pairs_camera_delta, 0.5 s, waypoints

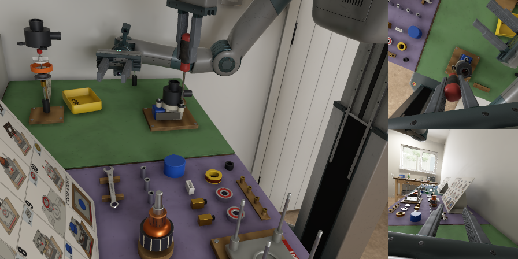R -217 -140 896, 5 49 -87, -99 -6 -9, 50. L -21 -198 918, -10 87 48, -75 -38 54, 29. Base. Camera 484, 10 -87 -48

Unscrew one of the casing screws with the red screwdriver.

R: position x=-1 y=+0 z=+0 | L: position x=-1 y=+5 z=+5 rotation rx=+3.4 ry=-27.8 rz=-15.8 grip=-27 | base forward=+0 left=+0 turn_left=+0.0
